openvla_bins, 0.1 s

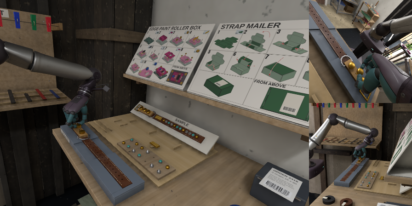R -329 105 759, -8 95 29, -42 24 -88, 9, tips 18 30 106, 18 63 108, 7 45 63, -10 43 57, -22 42 51. Base. Camera 402, 8 -95 -30

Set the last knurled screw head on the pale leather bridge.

128 130 129 128 128 128 0 128 128 128 128 128 128 128 128 128 128 128 128 128 128 128 128 128 128
